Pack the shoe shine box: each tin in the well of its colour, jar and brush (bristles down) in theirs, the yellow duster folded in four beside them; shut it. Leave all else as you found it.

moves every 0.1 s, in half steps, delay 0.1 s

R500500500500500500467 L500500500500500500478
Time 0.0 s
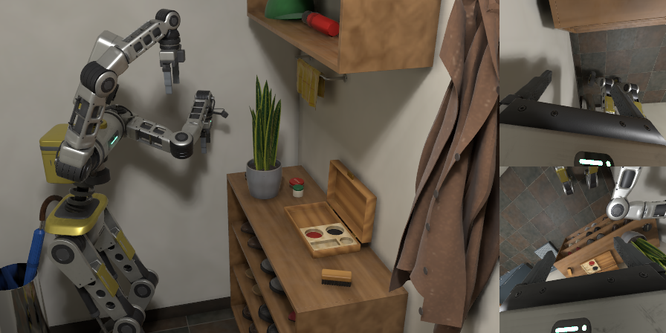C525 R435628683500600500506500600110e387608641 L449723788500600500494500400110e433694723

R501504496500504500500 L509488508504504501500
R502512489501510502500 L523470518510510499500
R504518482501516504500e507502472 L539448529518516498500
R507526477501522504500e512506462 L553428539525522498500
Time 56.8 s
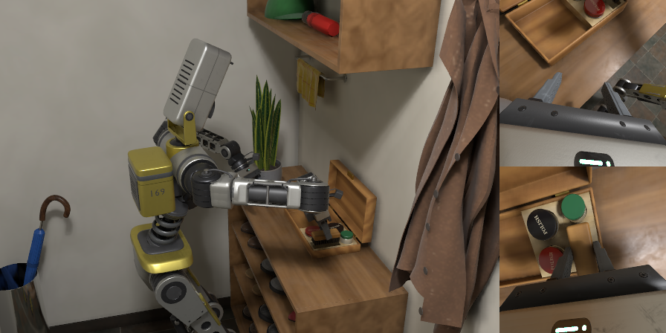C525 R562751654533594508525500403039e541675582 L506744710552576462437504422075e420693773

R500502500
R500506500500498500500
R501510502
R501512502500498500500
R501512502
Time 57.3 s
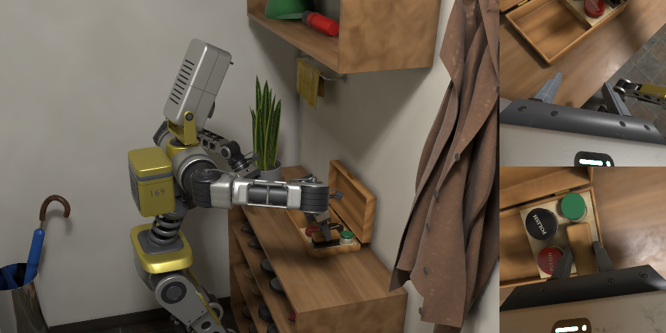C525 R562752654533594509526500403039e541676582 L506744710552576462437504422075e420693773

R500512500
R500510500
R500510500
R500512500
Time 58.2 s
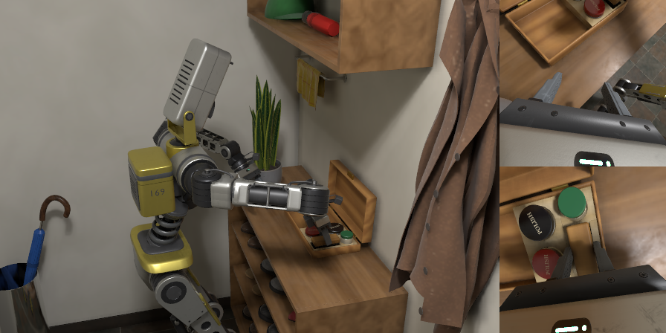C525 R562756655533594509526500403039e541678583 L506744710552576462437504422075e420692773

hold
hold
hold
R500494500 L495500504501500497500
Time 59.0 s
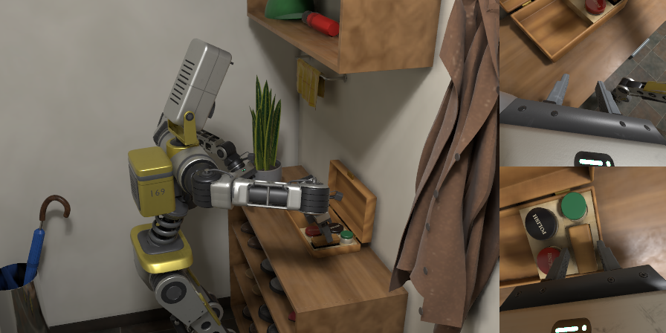C525 R562751655533594510527500404052e540676581 L502745714556574463437510423050e413688773

R511418509503464478500 L431510559516504471500
R510436511504462475500 L436508555514504474500
R510450511505462477500 L444500553512504475500
R510454509504466480500 L451492548512502475500
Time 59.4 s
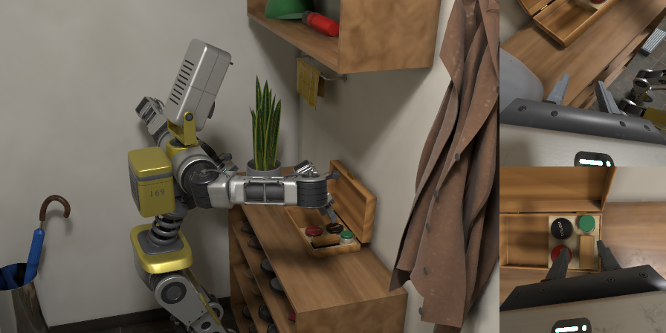C525 R564733657544587522550497413052e538668575 L487747726570565470439531427050e394672768

R508458510504468480500 L455490547512502475500
R508452512505464477500 L455478553512500468500
R509444514506456473500e481486464 L453460567514498461500
R509438514505452471500 L461438570515496457500
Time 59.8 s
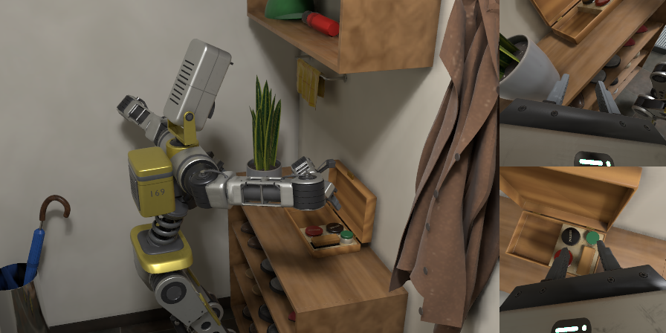C525 R566723659550579537569489429052e535666568 L477744737582552475447550431050e378669757

R509438514504452469500 L471424569515494457500
R509438514507452470500 L484416565515492457500
R506436513507452470500 L492408562513492458500
R506436513505452471500 L495404561511492458500
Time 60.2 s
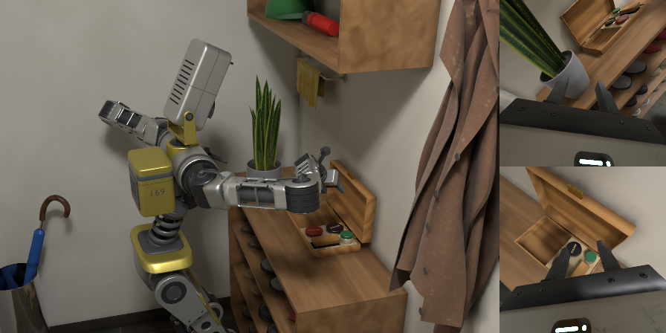C525 R568710662549565558586474457052e531664560 L470729752595526483469571436050e365670743

R505438513504452469500e482486479 L497404560511490458500
R505442513504454469500e486486484 L496406556511490458500
R503442514505454471500e490490489 L495410553512492460500
R503444514505454471500 L493412555511492463500
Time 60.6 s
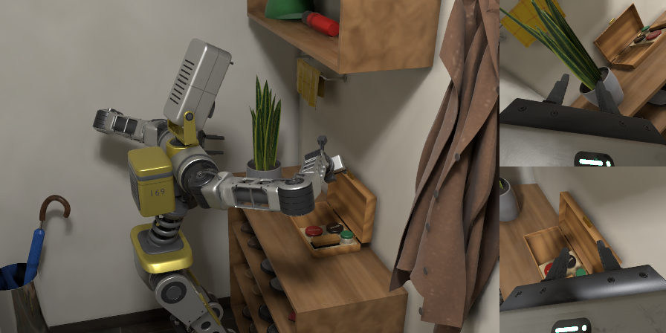C525 R569696665538553576588455487052e527661555 L469708765599496490497581442050e361676737

R501442516506456468500 L494408557510492461500
R499444522507456464500 L496404556511490458500e511554509
R499446528506456462500 L500406557514490459500e519554519
R497450535507458459500 L515412556517490463500e534550537
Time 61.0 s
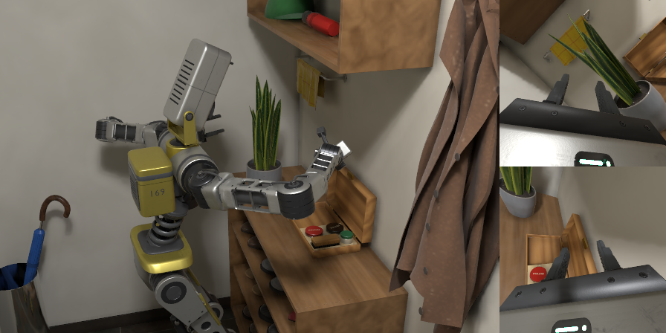C525 R570684668523542588576436512052e527664555 L468688777595468495525583450050e362686737

R493452542508464455500 L534420556519490464500
R492458551511470452500 L555436551522488471500
R492464562513474451500 L574454543525488479500
R488474572517482450500 L589474531523488488500
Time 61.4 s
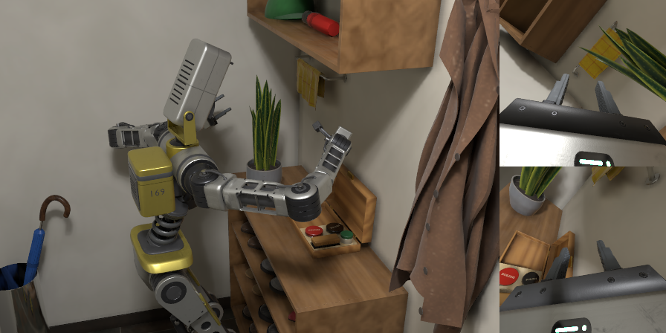C525 R568673677510532594546414524052e533669561 L475671789584445495550579464050e372695748

R486484583518492447500 L596490522524488496500
R484490590522500448500 L599500519523488500500e580442568
R484494596525504449500 L603506516522490503500e588416565
R482500595526506451500 L602510514520490504500
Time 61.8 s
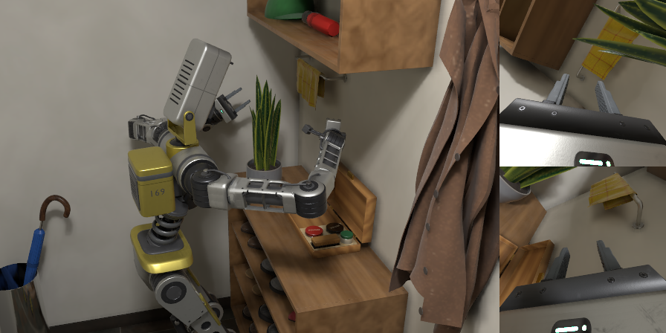C525 R566669695511515598508401514052e538672573 L495667795581442491557581484050e389689764

R478500592524506452500e509430583 L597508513520490504500e601434542
R480496585522506452500e506452591 L594504515520490502500e598458528
R487500585522508454500e506490597 L595508512520490502500e594484516
R485498579522506459500e502510592 L587508513518490502500e581498515
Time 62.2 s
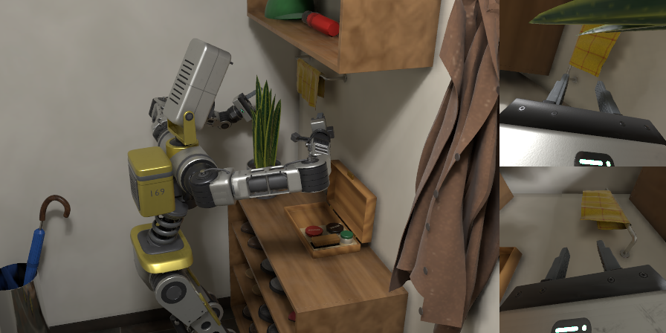C525 R561669715516492598473404497052e541662591 L516668798582445488556583501050e410674773

R485500562517504469500 L565504510513492502500
R488498540511504477500 L542500507509496501500
R493498523507502485500 L527500504505498502500
R497500516506502492500 L518500502503498501500
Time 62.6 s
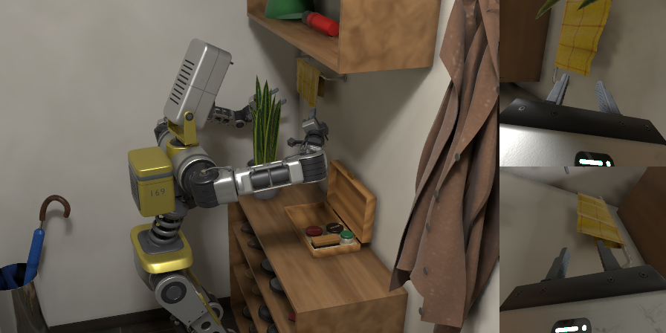C525 R559669728516477596451414487052e541665607 L530669800584447486555583512050e425674775

R498500511502502495500 L511502502502498499500
R500500506501500497500 L507500502502498499500
L503500501
R500500500500500500500
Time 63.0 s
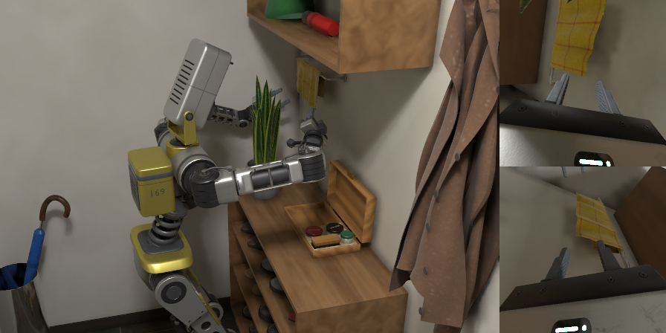C525 R558669731515473595445418485052e540666610 L534670800584447486554583515050e428674775

hold
hold
R500498513 L509492497
R503492528 L521484495
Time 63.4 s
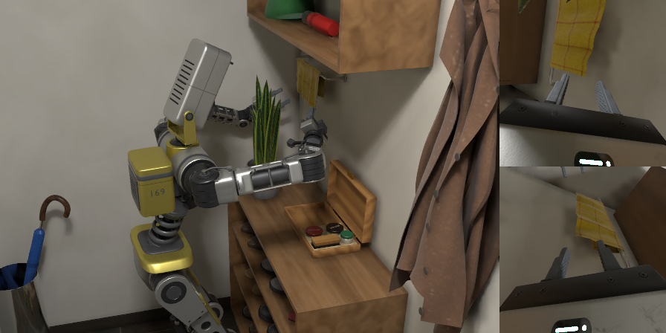C525 R558669732515472595445418485052e540666610 L534669800584448486554583515050e428674775

R507488544 L537476492
R507486552 L545472489
R507486552 L547470490
R509486550 L544472492
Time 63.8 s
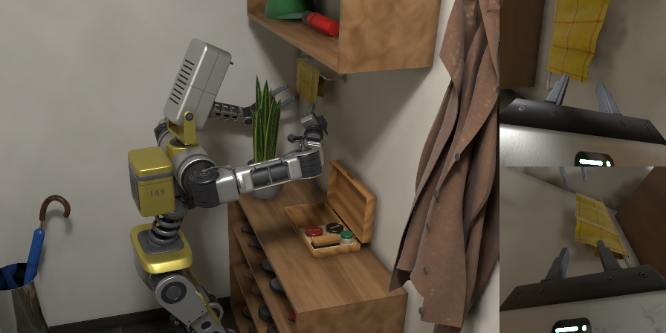C525 R559666740515472595445418485052e538667618 L541665798584447486554583515050e433673774

R508486542 L536476494
R505490532 L528482497
R501494516 L516490497
hold
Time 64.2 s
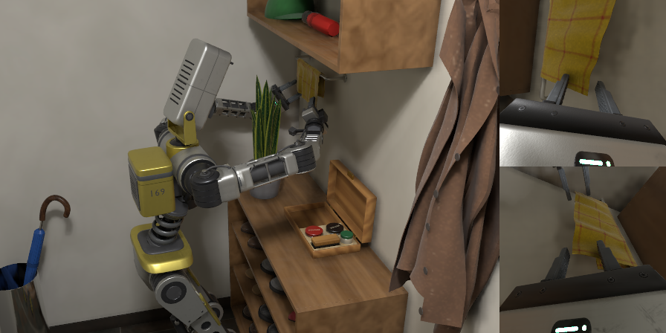C525 R561664749515472595445418485052e535667628 L549659797584448486554583515050e440672773

hold
hold
hold
hold
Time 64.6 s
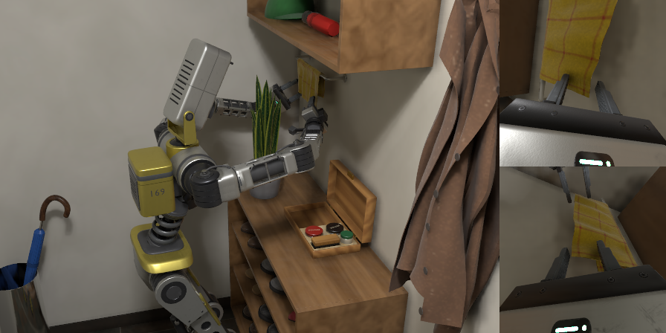C525 R561663750515472595445418485052e535667629 L549659797584448486554583515050e440671773

hold
R500500500500500500460 L500500500500500500460
R500500500500500500460 L500500500500500500460
R500500500500500500460 L500500500500500500460
L500500500500500500493
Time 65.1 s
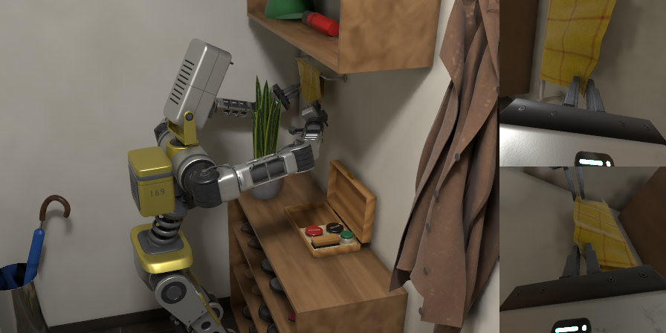C525 R561663750515472595445418485002e535667629 L549659797584448486554583515002e440672773

L500500500500500500495
hold
hold
hold
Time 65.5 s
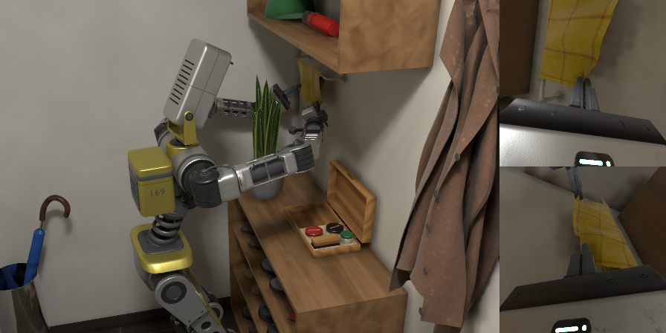C525 R561663750515472595445418485002e535667629 L549659797584447486554583515002e440671773

hold
hold
hold
hold
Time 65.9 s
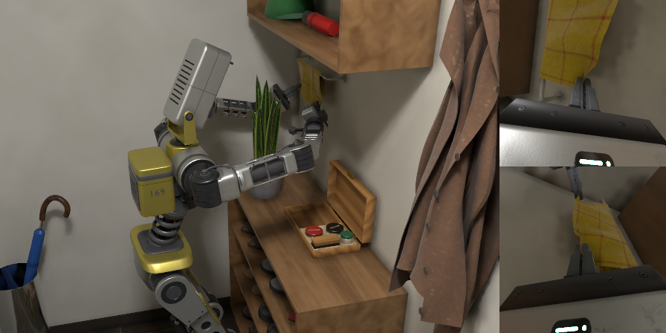C525 R561663750515472595445418485002e535667629 L549659797584447486554583515002e440671773

hold
hold
hold
hold
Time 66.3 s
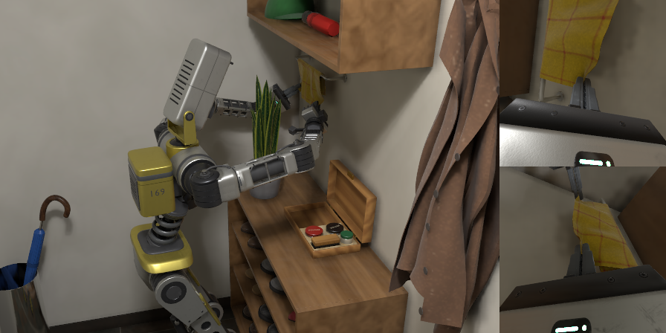C525 R561663750515472595445418485002e535667629 L549659797584447486554583515002e440671773

hold
hold
R494478500494498515500 L491480499498504507500e481478500
R486454496489496529500e501454483 L482456496497508516500
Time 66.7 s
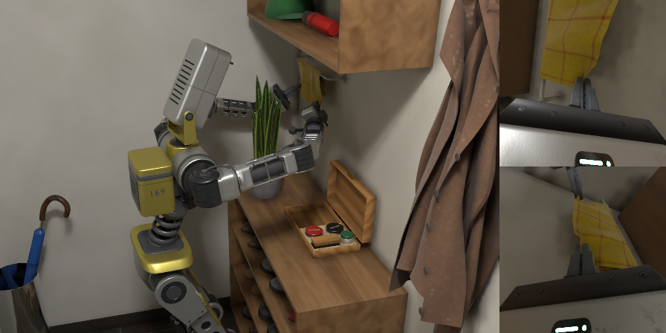C525 R561663750515473595446417485002e535667629 L549659797584448486554583514002e440671773

R477430493484494539500e494428477 L472430493496512520500e450464502
R472420493483494544500e483412480 L472416493495514523500e453464499
R479412494488500538500 L480404496494510521500e469460496
R489410498494506525500 L489394498497504516500e484456491
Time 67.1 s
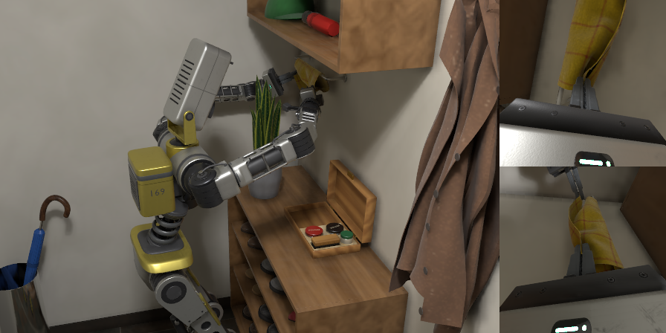C525 R556648749517488598473404493002e533653625 L544643796590461480541591508002e432664773

R496410499497512516500 L496390499500500513500e498456488
R501414496499514509500 L501392496499498511500
R508418474500514506500 L506402475498498511500
R516428448500512506500 L514418447496500514500e502452482
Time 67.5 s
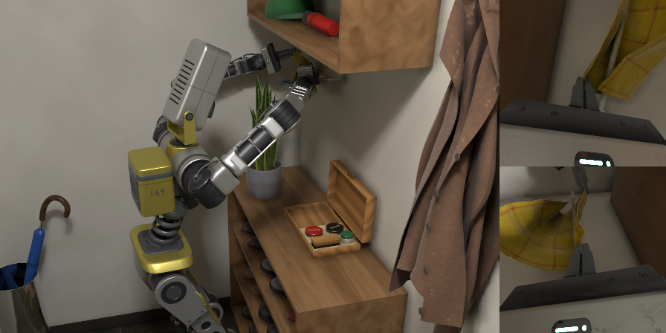C525 R555629748526492596482402497002e522633626 L543620795593469480533594507002e431654771

R525450420499508504500 L523450418494502515500e495466487
R530476401500504500500 L530482401494502513500
R532488394499502498500 L533500392494500513500
R529490393 L532502390492498513500
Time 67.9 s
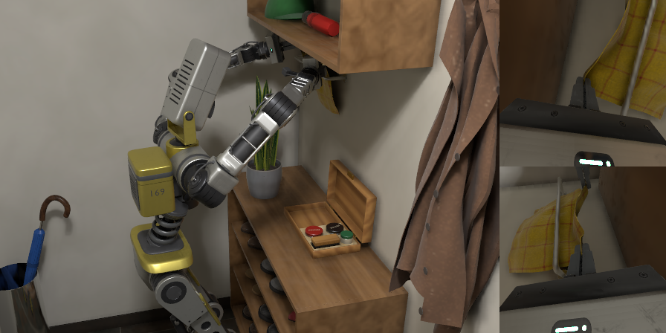C525 R560619730532493595484401498002e518623612 L548611777596478481523597503002e430645768

R527492394500498500500 L529502393493490511500
R526498396501494497500 L526502396494480506500
R523506401501490497500 L527504398492468503500e515454470
R522510402503486497500 L526506402492458501500e535458467
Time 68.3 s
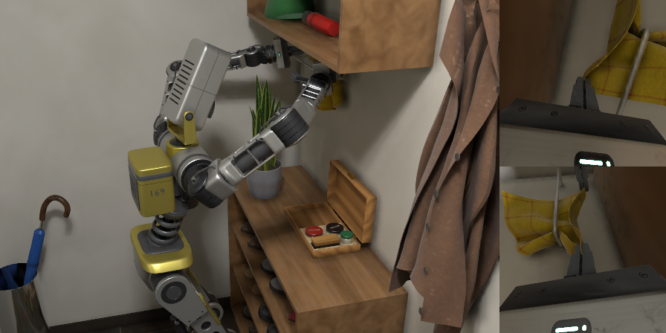C525 R566618707529492595483402497002e524628590 L554611753598482492518598500002e430636763

R522510402503484497500 L523510406493452498500e560460459
R522512402503484497500 L518510405493450498500e577452442
R515518402502484499500 L511512403493452498500e583444421
R506524401501486504500 L503520404492458503500e576444407
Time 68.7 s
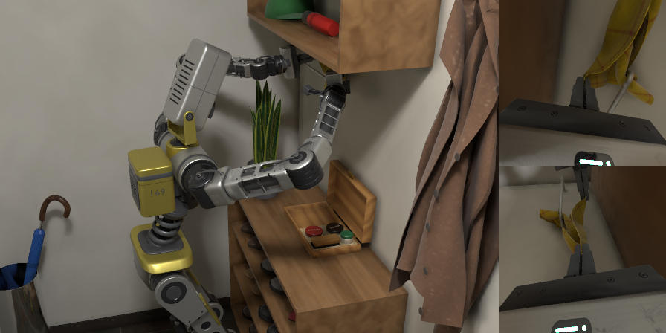C525 R570621686518490598481402493002e533651572 L559613732595482527518598501002e441627754

R496532400497488510500 L491534404494468506500e558456410
R484540404493488515500 L480544405493480511500e541468423
R474548410489492523500 L472556410493494515500e524478445
R466554412486494528500 L466562412492506520500e511486465
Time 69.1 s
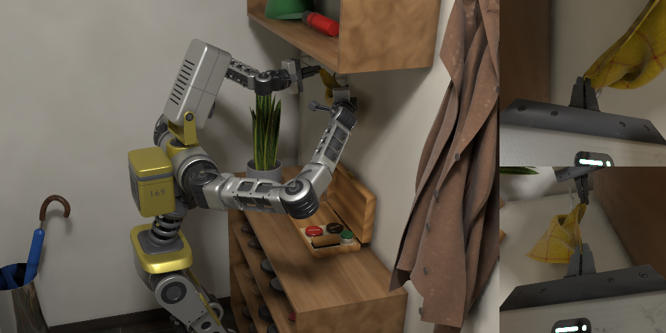C525 R568629664511494599490401495002e529664557 L557621710589489545512599499002e454617735

R462558414484494529500 L462566414491512522500e508490474
R461560416484494529500 L463568415491512522500e509492476
R461560416484496529500 L462570414491514522500e512494473
R460560414483496531500 L460570414491514522500
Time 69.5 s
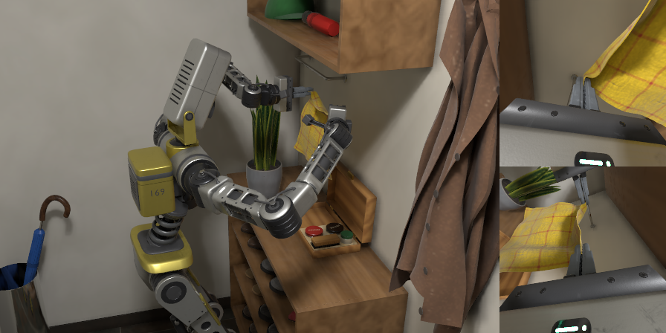C525 R560641645507506600511401506002e517668542 L548636692592506538496600493002e457615728

R460560414483496531500 L460570414491514522500
R462560414484496529500 L462572414491514524500
R466564412486498526500 L466572412491516524500
R468566412487500523500 L468574414489518523500e528506465
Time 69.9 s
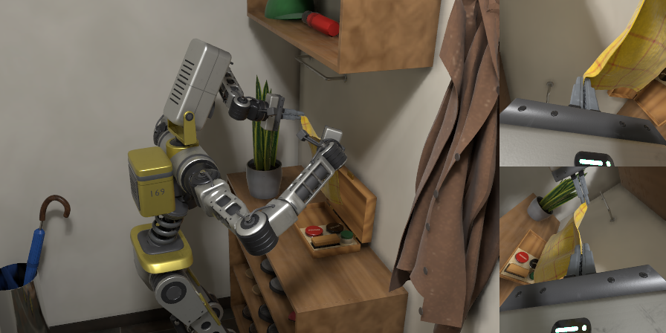C525 R552654626502519598532407517002e502674531 L540651673593524527478597488002e461614721

R473568414490502520500 L472576417489520523500
R477570415491506518500 L474578418489520523500
R482572415493508515500e425522483 L481578420487522523500
R486572414493508511500 L484578421487524523500
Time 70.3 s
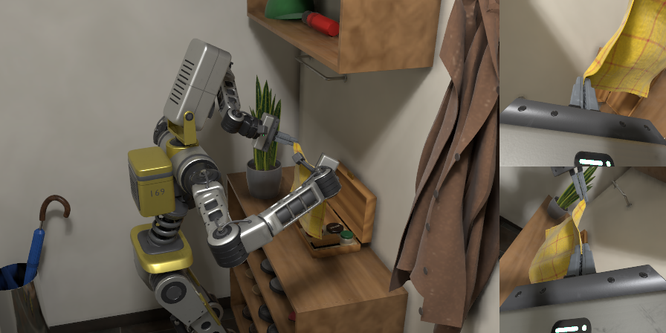C525 R546669607502526597546414522002e485678525 L534668655590541511461591484002e468617714

R488574415495510510500 L486578422487524523500
R489576417493510511500 L487576424486524522500e541534478
R487570420494510508500 L486572427486522522500
R490564427494508508500 L486566435488520521500
